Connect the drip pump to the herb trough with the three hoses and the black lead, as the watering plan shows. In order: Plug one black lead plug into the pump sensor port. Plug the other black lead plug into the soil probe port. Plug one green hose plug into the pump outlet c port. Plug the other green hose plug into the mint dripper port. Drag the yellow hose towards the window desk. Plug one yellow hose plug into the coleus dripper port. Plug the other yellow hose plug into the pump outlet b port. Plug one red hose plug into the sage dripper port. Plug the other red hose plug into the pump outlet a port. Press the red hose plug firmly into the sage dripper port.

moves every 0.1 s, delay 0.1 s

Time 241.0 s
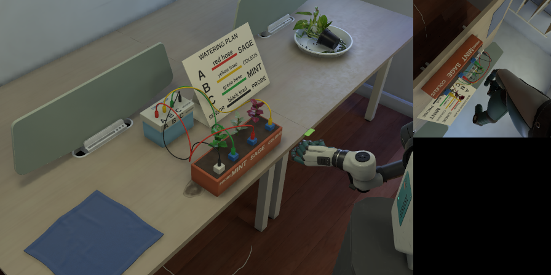C542 R583770536476516596405516473032t516514608i515579609m507544574r490540566l478539559e694748509

hold
hold
hold
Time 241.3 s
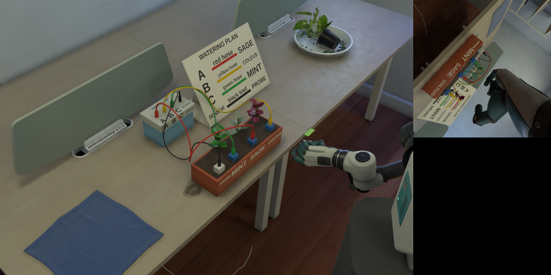C542 R583770536476516596405516473032t516514608i515579609m507544574r490540566l478539559e694748509

done
